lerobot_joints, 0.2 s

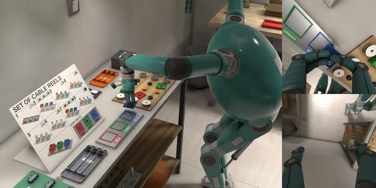R joints -60 99 115 97 110 -115 -75, 334 -508 275, 0 0 -100, 0 100 0, 126, tips 0 -75 146, 12 74 147, -12 74 147. L joints 127 92 -105 106 -76 75 -22, 492 353 64, 0 -1 -100, 52 -86 1, 0, tips 0 10 129, 12 -6 130, -12 -8 131. Torso joints 375. Base. Camera 58 1808 1058, 21 -82 -53, -97 -25 0
{"right_j1.pos": -60.3, "right_j2.pos": 98.6, "right_j3.pos": 114.9, "right_j4.pos": 97.0, "right_j5.pos": 110.1, "right_j6.pos": -115.2, "right_j7.pos": -75.4, "right_grip.pos": 100, "right_thumb_x.pos": 0.0, "right_thumb_y.pos": -74.9, "right_thumb_z.pos": 145.6, "right_index_x.pos": 11.5, "right_index_y.pos": 73.6, "right_index_z.pos": 146.7, "right_middle_x.pos": -11.5, "right_middle_y.pos": 73.6, "right_middle_z.pos": 146.7, "left_j1.pos": 126.7, "left_j2.pos": 91.7, "left_j3.pos": -104.9, "left_j4.pos": 106.1, "left_j5.pos": -76.1, "left_j6.pos": 74.7, "left_j7.pos": -22.3, "left_grip.pos": 0, "left_thumb_x.pos": 0.0, "left_thumb_y.pos": 10.3, "left_thumb_z.pos": 129.4, "left_index_x.pos": 11.5, "left_index_y.pos": -5.7, "left_index_z.pos": 130.0, "left_middle_x.pos": -11.5, "left_middle_y.pos": -8.2, "left_middle_z.pos": 130.9, "t1.pos": 374.6, "forward.pos": 0.0, "left.pos": 0.0, "turn_left.pos": 0.0}

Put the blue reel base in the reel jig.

{"right_j1.pos": -60.3, "right_j2.pos": 98.7, "right_j3.pos": 114.8, "right_j4.pos": 97.0, "right_j5.pos": 110.0, "right_j6.pos": -115.2, "right_j7.pos": -75.4, "right_grip.pos": 100, "right_thumb_x.pos": 0.0, "right_thumb_y.pos": -74.9, "right_thumb_z.pos": 145.6, "right_index_x.pos": 11.5, "right_index_y.pos": 73.6, "right_index_z.pos": 146.8, "right_middle_x.pos": -11.5, "right_middle_y.pos": 73.6, "right_middle_z.pos": 146.8, "left_j1.pos": 125.2, "left_j2.pos": 94.1, "left_j3.pos": -104.7, "left_j4.pos": 103.9, "left_j5.pos": -76.5, "left_j6.pos": 75.2, "left_j7.pos": -25.8, "left_grip.pos": 0, "left_thumb_x.pos": 0.0, "left_thumb_y.pos": 9.0, "left_thumb_z.pos": 128.2, "left_index_x.pos": 11.5, "left_index_y.pos": -5.5, "left_index_z.pos": 130.1, "left_middle_x.pos": -11.5, "left_middle_y.pos": -5.3, "left_middle_z.pos": 129.5, "t1.pos": 374.7, "forward.pos": -0.1, "left.pos": 0.2, "turn_left.pos": 0.0}
